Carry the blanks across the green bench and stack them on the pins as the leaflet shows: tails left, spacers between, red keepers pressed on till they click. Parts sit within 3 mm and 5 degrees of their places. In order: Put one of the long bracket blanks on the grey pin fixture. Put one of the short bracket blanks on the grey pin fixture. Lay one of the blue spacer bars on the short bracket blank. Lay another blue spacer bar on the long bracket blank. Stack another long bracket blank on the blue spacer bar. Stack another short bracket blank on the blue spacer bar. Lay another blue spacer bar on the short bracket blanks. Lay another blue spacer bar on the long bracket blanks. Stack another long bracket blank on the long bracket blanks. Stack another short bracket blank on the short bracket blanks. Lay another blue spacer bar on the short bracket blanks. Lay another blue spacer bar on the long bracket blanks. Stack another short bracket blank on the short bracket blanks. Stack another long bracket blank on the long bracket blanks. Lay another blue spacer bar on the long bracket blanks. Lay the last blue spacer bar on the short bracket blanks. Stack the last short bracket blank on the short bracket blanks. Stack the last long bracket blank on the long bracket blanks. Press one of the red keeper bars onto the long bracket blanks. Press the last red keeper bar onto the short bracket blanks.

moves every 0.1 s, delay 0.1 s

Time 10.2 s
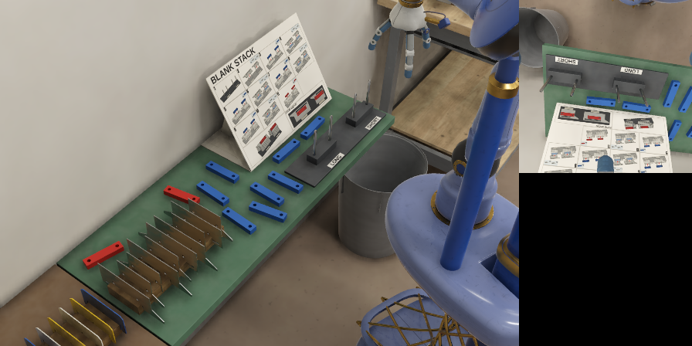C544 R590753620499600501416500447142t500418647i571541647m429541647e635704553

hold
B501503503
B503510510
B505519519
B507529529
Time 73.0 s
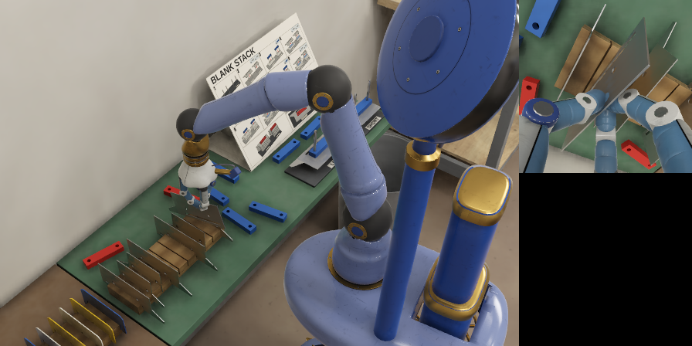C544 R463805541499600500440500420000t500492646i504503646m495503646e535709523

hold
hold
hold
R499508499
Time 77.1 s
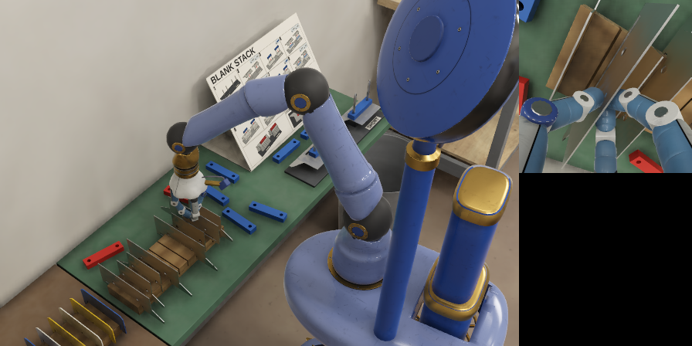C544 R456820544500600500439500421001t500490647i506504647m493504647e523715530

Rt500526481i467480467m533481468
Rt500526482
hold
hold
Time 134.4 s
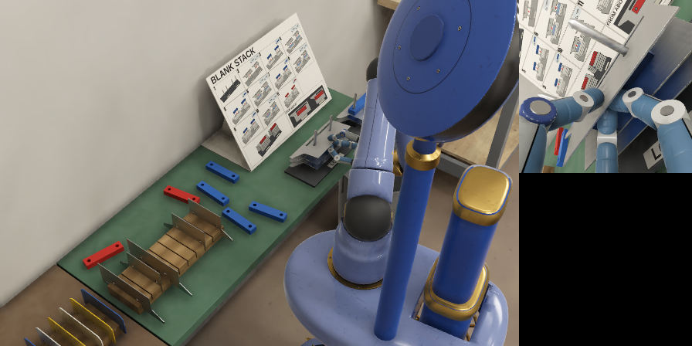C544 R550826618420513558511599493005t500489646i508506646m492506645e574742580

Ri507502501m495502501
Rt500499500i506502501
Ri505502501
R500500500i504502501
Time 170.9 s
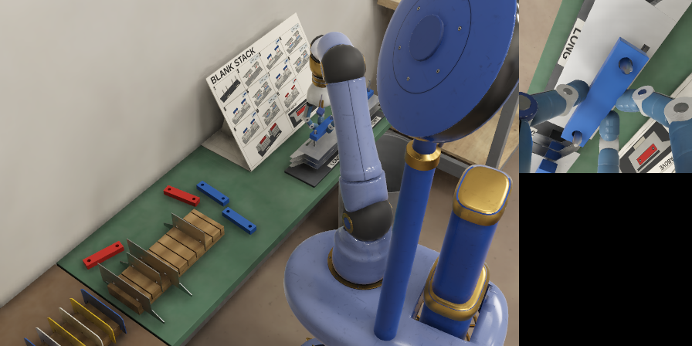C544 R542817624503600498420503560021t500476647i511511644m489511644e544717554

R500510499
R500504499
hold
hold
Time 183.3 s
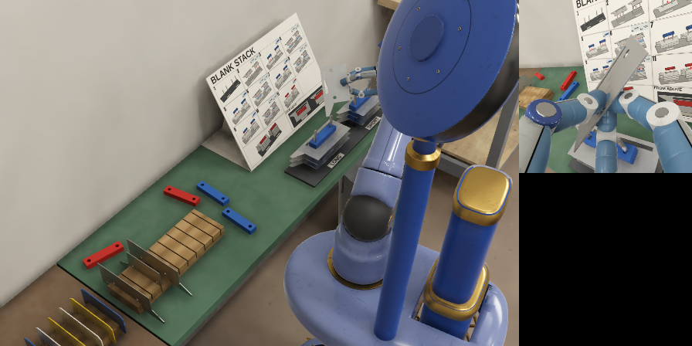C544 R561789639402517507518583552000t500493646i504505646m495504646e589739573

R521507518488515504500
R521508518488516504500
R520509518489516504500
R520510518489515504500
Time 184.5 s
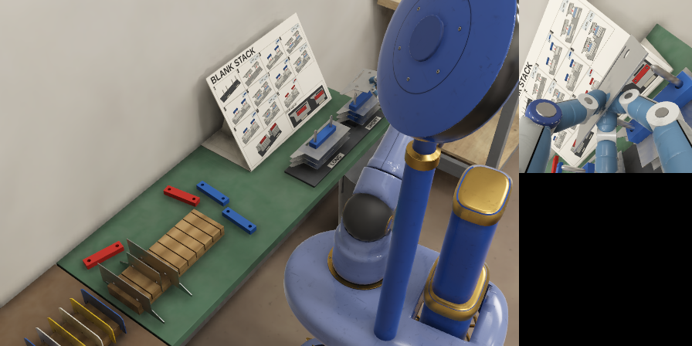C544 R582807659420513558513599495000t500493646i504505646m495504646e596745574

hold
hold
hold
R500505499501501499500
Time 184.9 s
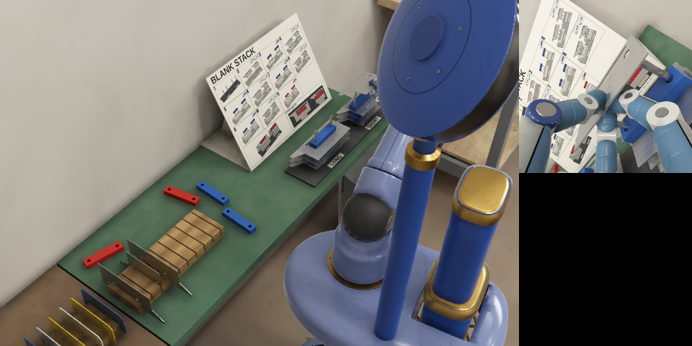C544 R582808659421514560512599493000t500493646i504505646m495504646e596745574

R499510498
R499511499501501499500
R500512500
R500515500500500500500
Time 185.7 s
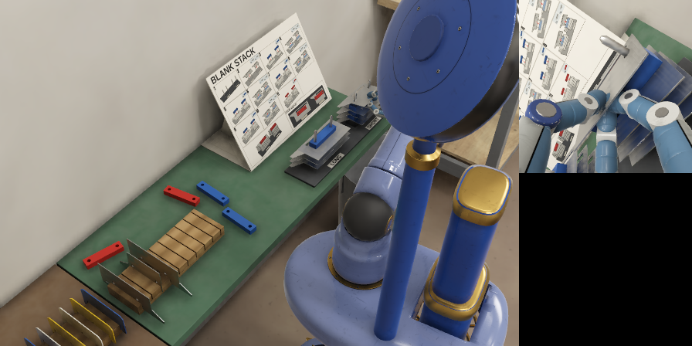C544 R582819659422514561513599494000t500493646i504505646m495504646e598751577

hold
hold
R500501500t500521486i474484478m525485479
Rt500508496i490494494m509494494
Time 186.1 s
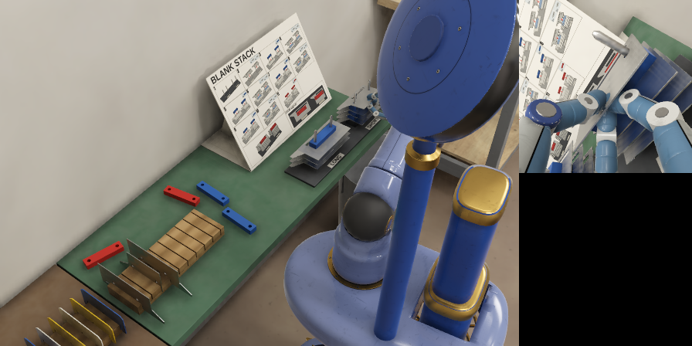C544 R582821659422514561513599494000t500493646i504505646m494504646e598752577

Rt500499500i501500500m499500500
R500500499t500499500i501500500m499501500
Rt500499499i501500499m499500499
Rt500499499i501501499m499501499
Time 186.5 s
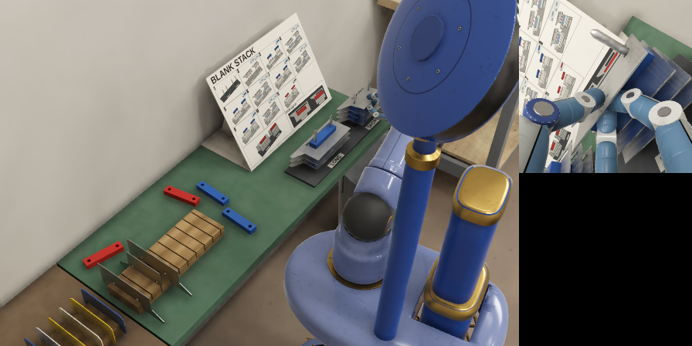C544 R582821659422514561513599494002t500491647i506506647m492506647e599753577

Rt500495499i505502499m496502499
Rt500492500i509503500m495502500
Rt500494501m495502501
Ri505501501m496501501
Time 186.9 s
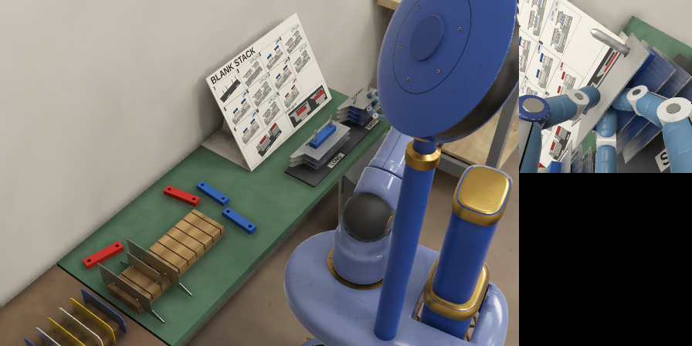C544 R582821659422514561513599494013t500484646i512508646m489507646e599752577

Ri501500501m496501501
R501500499
R509500493m497501501
R516496487500499500500
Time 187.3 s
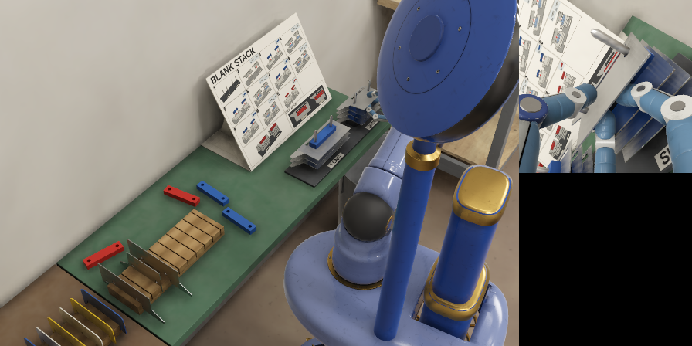C544 R583821658422514561513599494018t500483647i515509647m485508646e599752577

R515480485497495499500m500500501
R507464484494490498500m501500500
R490463478493486497500
R473470472492484497500
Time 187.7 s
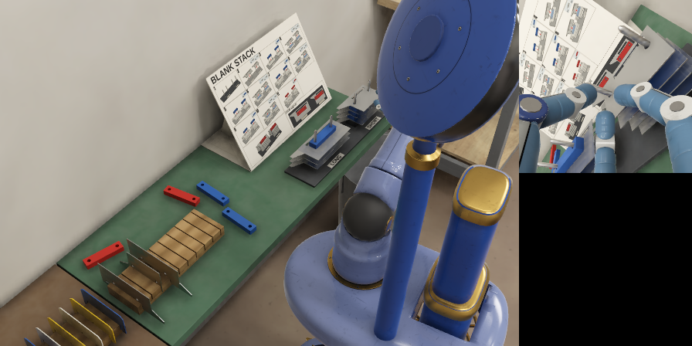C544 R587811651417519552516598490018t500483647i514509647m485509647e600747573

R463481468492484497500
R460490465492484497500
R458494465492484496500
R457495465492483495500
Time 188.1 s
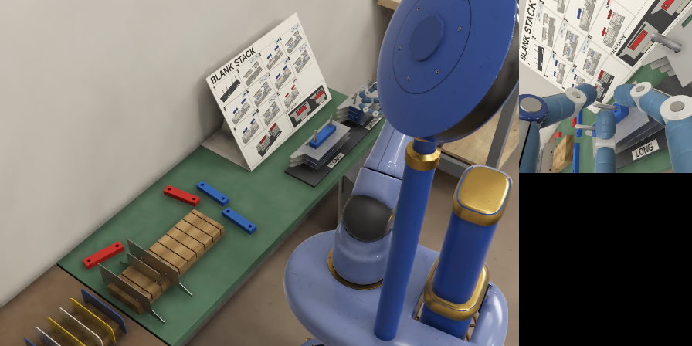C544 R569805634409530527526595482018t500483647i514509647m485509647e589733568

R457495464492483494500
R457496464492484493500
R457496464492484492500
R457496465493484492500
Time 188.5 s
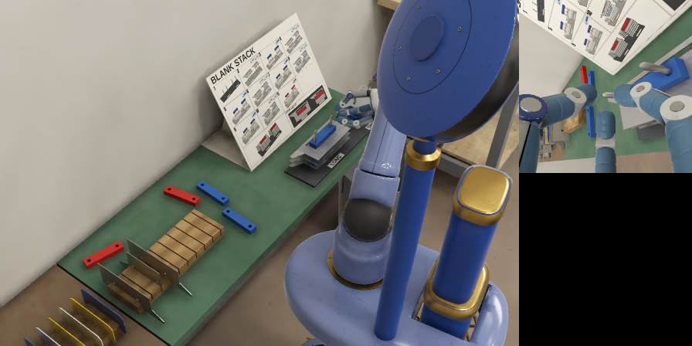C544 R551803618409541503539589479018t500483647i514509647m485509647e578725564

R457496465494484492500
R457496464495484491500
R457496464495484490500
R457496464496485489500
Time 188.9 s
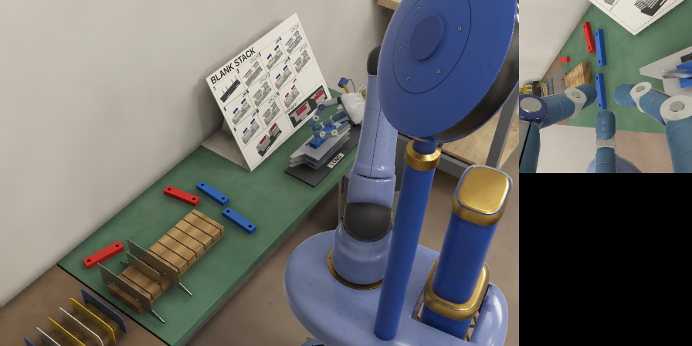C544 R533802602417552480555582483018t500483647i514509647m485509647e566717556

R456497464496485489500
R456497464497486489500
R457497465499486489500
R458496464500486488500
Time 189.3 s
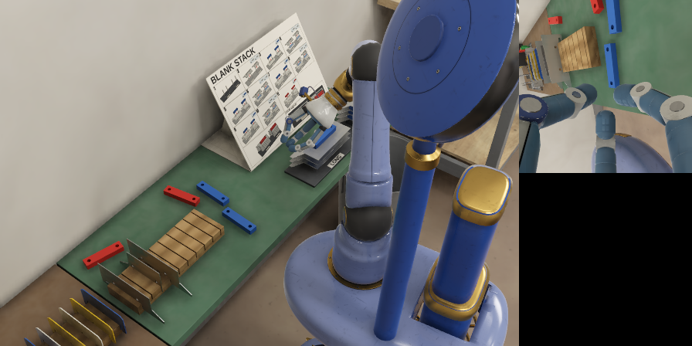C544 R516802587430562463569572491018t500483647i514509647m485509647e559713549

R457497464500486488500
R457497464501487489500
R457497464502487489500
R457498464504487489500
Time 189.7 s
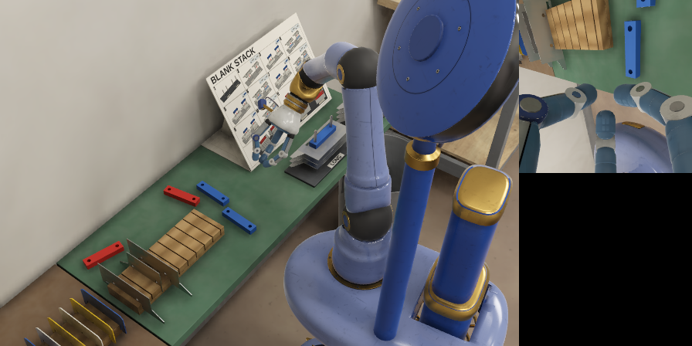C544 R498801571451573452581559507018t500483647i514509647m485509647e551709540

R457498464506487489500
R457498463506488490500
R457498463507488491500
R457498463508488491500
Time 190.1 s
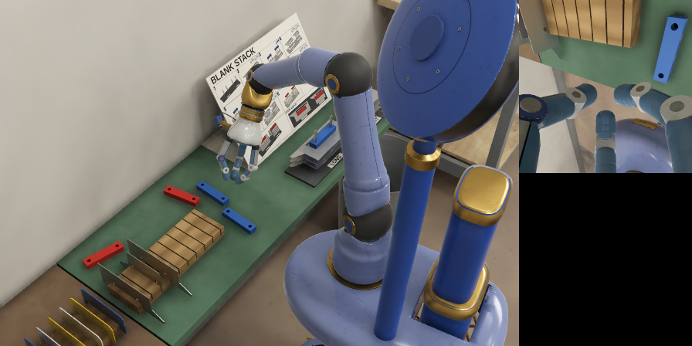C544 R478800553476585452586541531018t500483647i514509647m485509647e543709533

R457498463509488492500
R457499463510488493500
R458499463511489494500
R458500462512489496500e473509496
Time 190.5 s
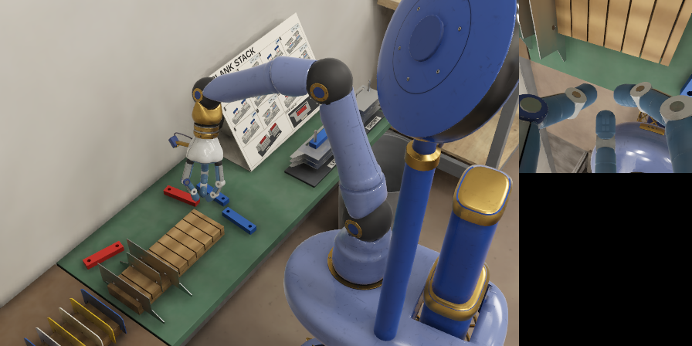C544 R462800539493592461583527549018t500483647i514509647m485509647e535710532

R458500462513488498500
R458501462513488499500
R460507463513489500500
R463515466513489501500
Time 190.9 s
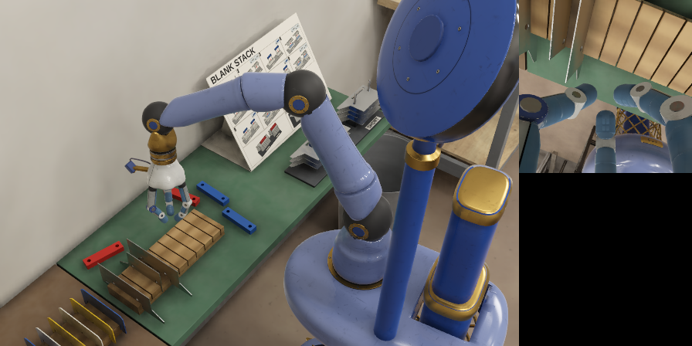C544 R444801523503598479574512566018t500483647i514509647m485509647e521715529

R473528475512489503500
R485538485511490504500
R495533493509492504500
R499523499506495503500
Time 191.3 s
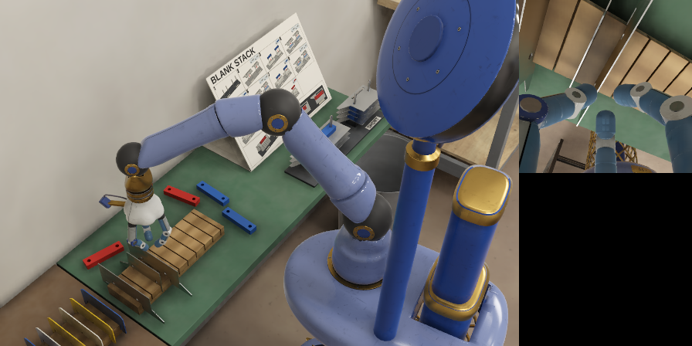C544 R433815513501600498561501579018t500483647i514509647m485509647e508722521

R502512501
hold
hold
hold
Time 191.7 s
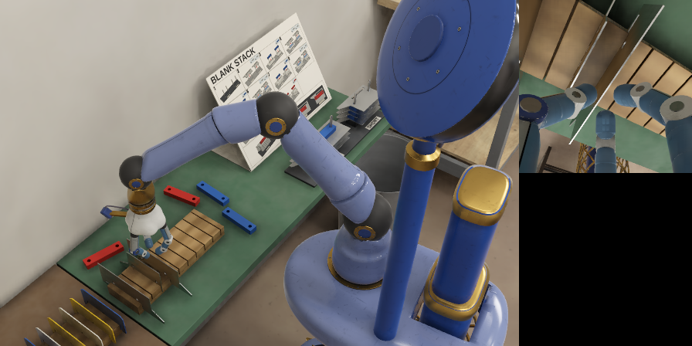C544 R434818513499600500560500580018t500483647i514509647m485509647e508723520

hold
hold
hold
R501500501
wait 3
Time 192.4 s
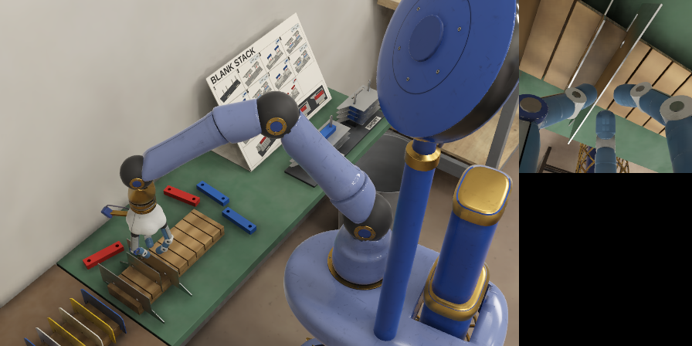C544 R434818514499600500560500580018t500483647i514509647m485509647e508722520

R500507500
R500515500t500504500i497498500m503498500
R500517500t500506500i495497500m505497500
R501515500t500506500
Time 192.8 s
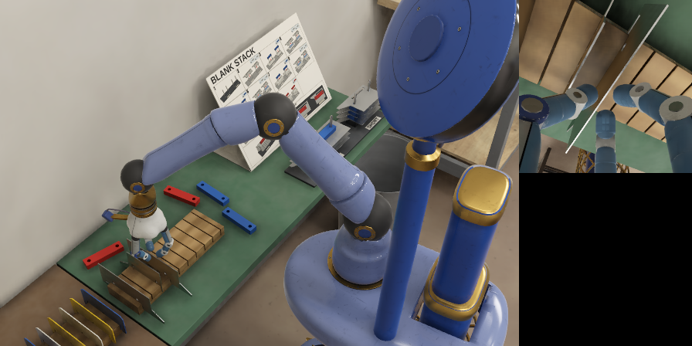C544 R434822514500600500560500580015t500485647i513508647m487508647e507723520

R501508500t500506499i495497499m505497499
Rt500506499i495497499m505497499
R500500500t500502500i495497500m505497500
Rt500500499m500499500
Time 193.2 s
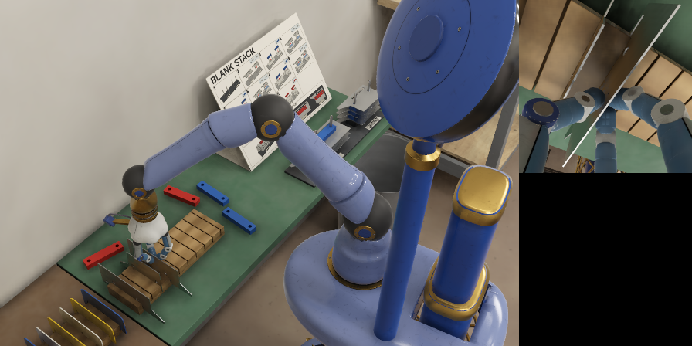C544 R434825514499600500560500580003t500491647i508506647m492506647e505724520

Rt500506497i494496496m506496496
Rt500518490i482488486m519488486
Rt500527482i472483473m530482473
Rt500529479i469481469m532481469
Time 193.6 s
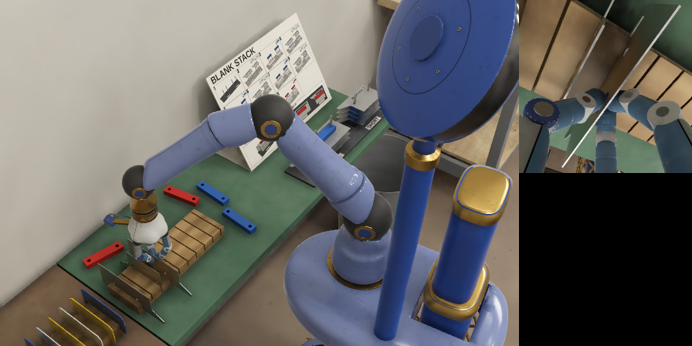C544 R434825514499600500560500580000t500492646i505504646m494504646e505724520

Rt500528480i470481470
Rt500527481i470481470
R500498500
R500492500
R500485500
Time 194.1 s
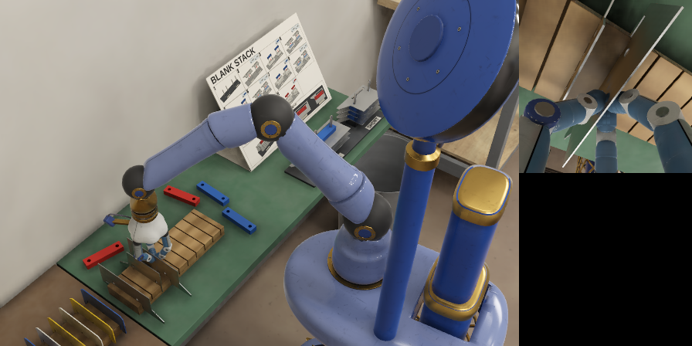C544 R434825514499600500560500580000t500493646i505504645m495504645e505724520

R500479500
R500475500e508494502
R500470500
R500466501
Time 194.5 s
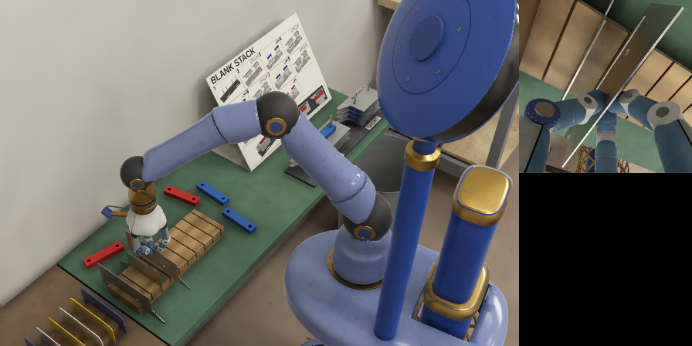C544 R434817514499600500560500580000t500493646i505504645m495504645e508722520

R500469500
R499476500
R500487500
hold
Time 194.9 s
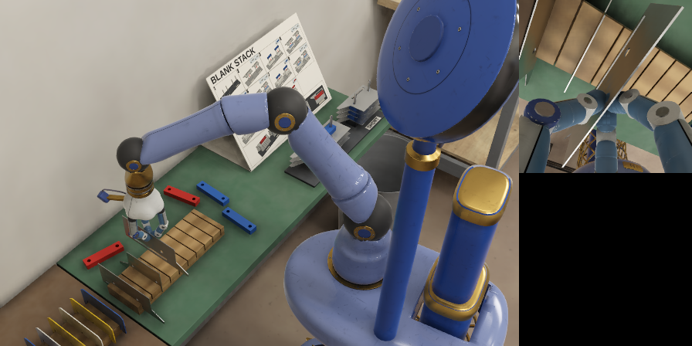C544 R434804514499600500560501580000t500493646i505504645m495504645e512719520

R500499500
hold
R500498500
R500488501497502500500
R501477503494505501500
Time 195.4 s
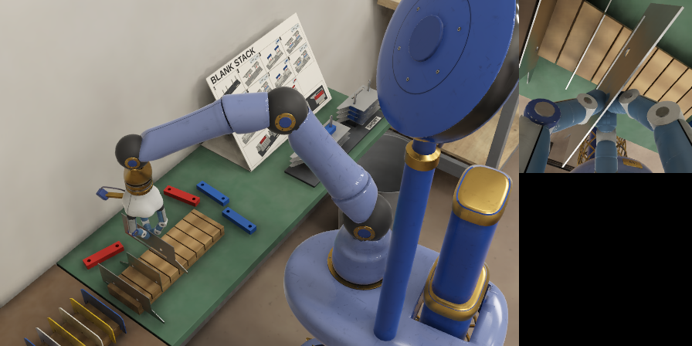C544 R434803514499600500560500580000t500493646i505504645m495504645e512719520

R504467513491509502500
R509463524488511503500
R514471537486511505500
R518482546486511507500
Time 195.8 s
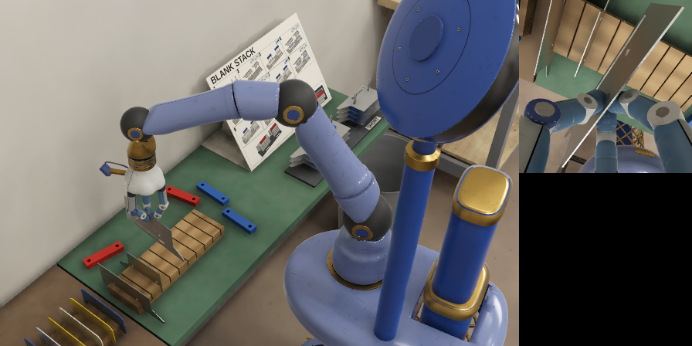C544 R436790519496599487569512571000t500493646i505504645m495504645e518716523

R521489550487512508500
R523492550489512509500
R524494549490512510500
R526495548490511511500
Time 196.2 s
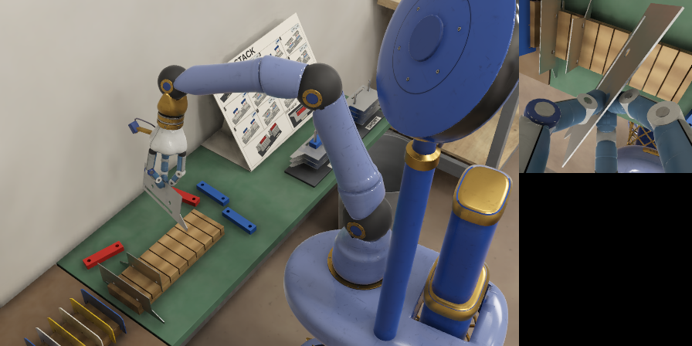C544 R444784539480594471577533555000t500493646i504504645m495504645e531711529

R529496546491511512500
R531496545493512512500
R533497543494512512500
R534500542494512513500
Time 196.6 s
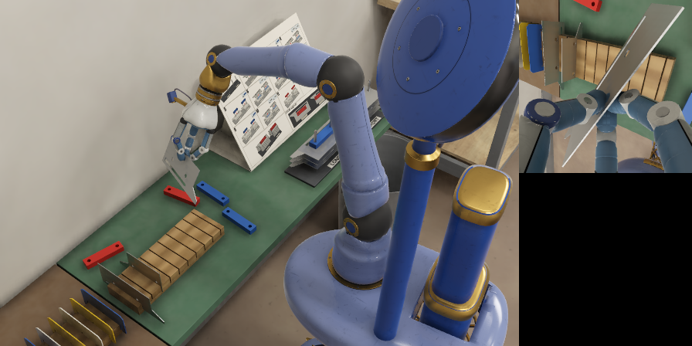C544 R455782559458584464577553535000t500493646i504504645m495504645e541708532

R536501541495513513500
R538502539497513513500
R539503536498513513500
R540504534498513513500
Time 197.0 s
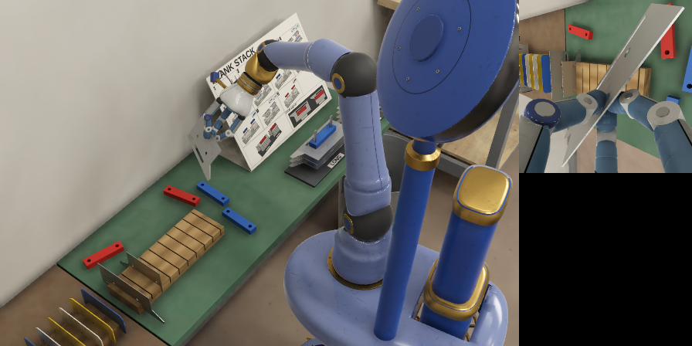C544 R470782577436571469569570517000t500493646i504504645m495504645e549707532

R542506532499514512500
R544507530500514512500
R545508528501514512500
R545509527501514511500
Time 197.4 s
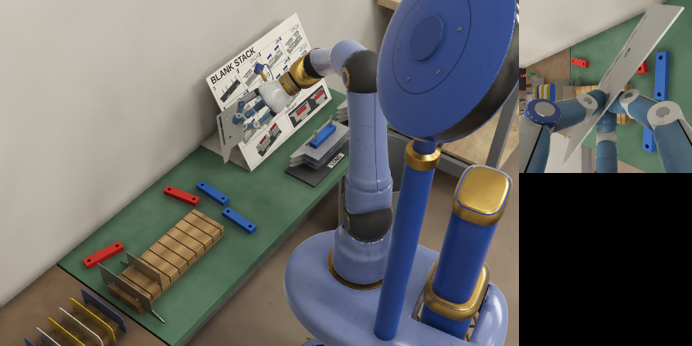C544 R490785593417554485554584501000t500493646i504504645m495504645e555708536

R546510524502515511500
R547511522502515511500
R547511520503515510500e517506515
R547512519504516508500
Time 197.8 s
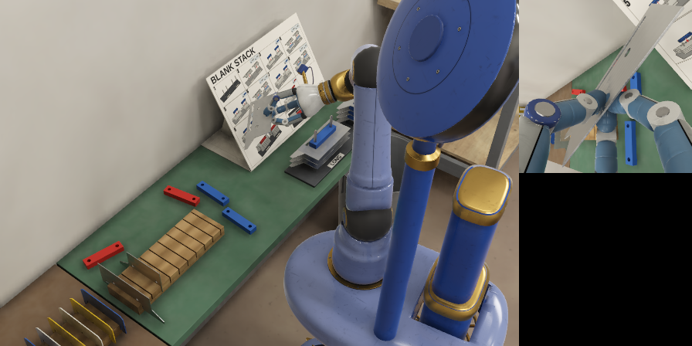C544 R508788603409541504541591494000t500493646i504504645m495504645e559709541

R548513516504516508500
R548514514504516508500
R548515513504517508500
R547516512504517506500
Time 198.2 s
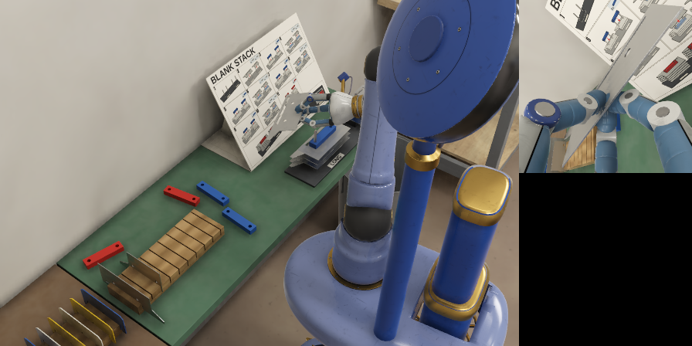C544 R532794612409526531525596492000t500493646i504504645m495504645e569714550

R543520510504517505500
R537524507504516505500
R523525504503513504500
R509522501502509502500
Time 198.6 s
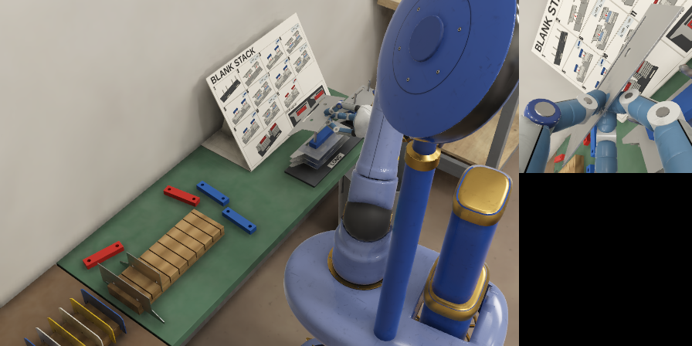C544 R548802617416518552516598493000t500493646i504504645m495504645e576719557

R501513500501505501500
R500504499
hold
hold
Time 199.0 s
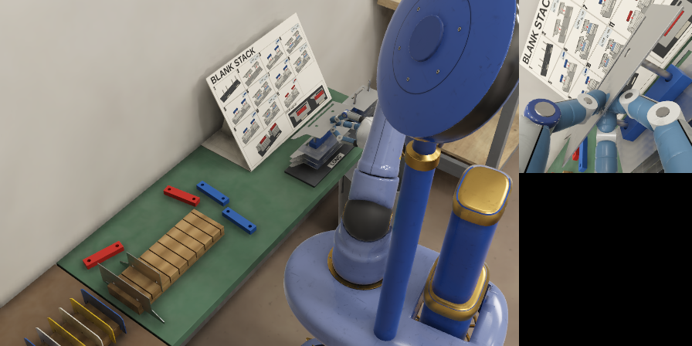C544 R551808617421515559513599493000t500493646i504504645m495504645e579723561

hold
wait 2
R499500500
hold
hold
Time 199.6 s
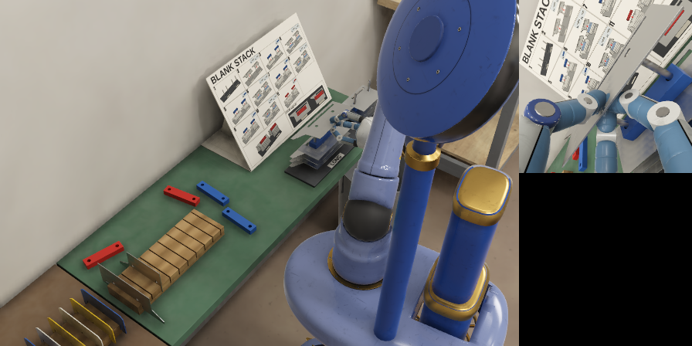C544 R550808617421515559513599493000t500493646i504504645m495504645e579723561

R500499500
hold
R500502500501500501500
R499508500
R499511501501499501500
R499511500
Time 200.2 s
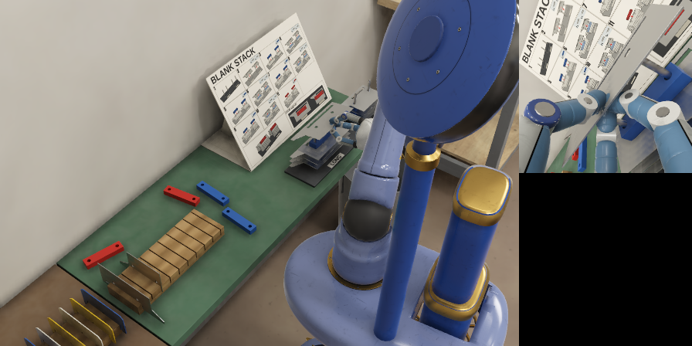C544 R550810617420514559512599494000t500493646i504504645m495504645e580726564

R500513500
R500518500
R500519500
R500516499
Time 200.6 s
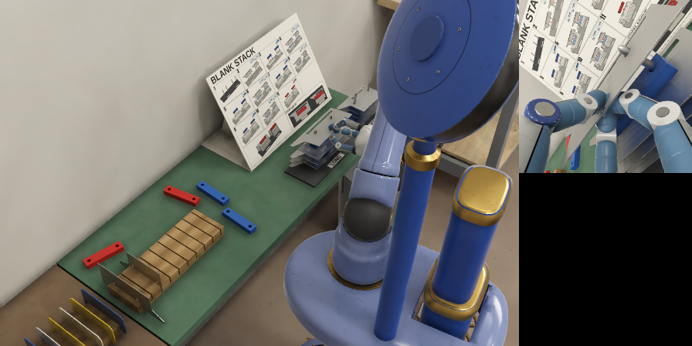C544 R550816617420513559512599495000t500493646i504504645m495504645e582730568

R500510499
R500504500
hold
hold
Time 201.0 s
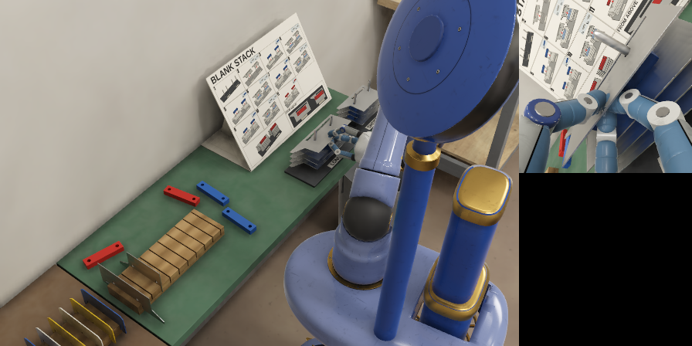C544 R550821617420513559512599495000t500493646i504504645m495504645e583734572

R500501500t500514491i483489487m518489487
Rt500501500i499500500m501500500
Rt500499500i501500500m499500500
R500500499t500499500i501500500m499500500
